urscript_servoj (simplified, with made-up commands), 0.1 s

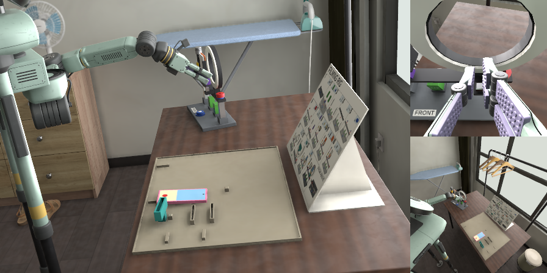R joints -80 95 78 118 105 52 -32, 804 103 967, 76 -19 -62, -25 -97 -1, 11. Torso joints 604. Base. Camera -23 -1596 1497, 39 84 -38, 88 -46 -11
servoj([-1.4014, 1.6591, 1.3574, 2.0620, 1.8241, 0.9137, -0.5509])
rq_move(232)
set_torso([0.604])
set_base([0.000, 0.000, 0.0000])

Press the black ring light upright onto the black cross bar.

servoj([-1.3370, 1.6875, 1.3400, 1.9696, 1.7642, 0.9351, -0.5146])
rq_move(254)
set_base([0.000, 0.000, -0.0001])
